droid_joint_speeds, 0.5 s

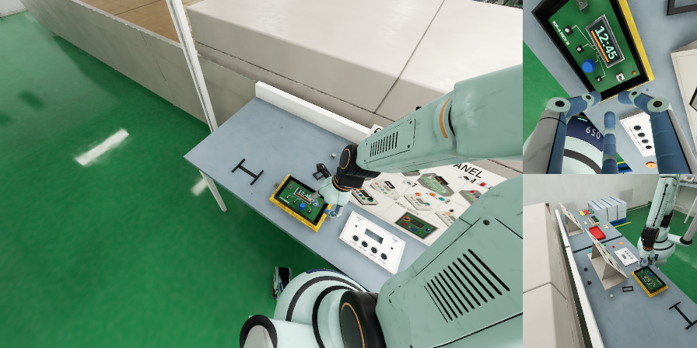R joints -3 10 139 6 28 86, 287 28 948, -6 5 -100, 3 -100 -5, 30, tips 0 -23 146, 20 11 146, -20 11 146. Torso joints 300. Base. Camera 38 218 1536, 51 6 -86, 12 -99 0

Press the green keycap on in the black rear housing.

[0.89, -0.20, 0.05, 0.01, 0.15, -0.98, 0.77, 0.000, 0.000, 0.000, 0.000, 0.000, 0.000, 0.000, 0.000, 0.000, 0.000, 0.000, 0.000, 0.000]
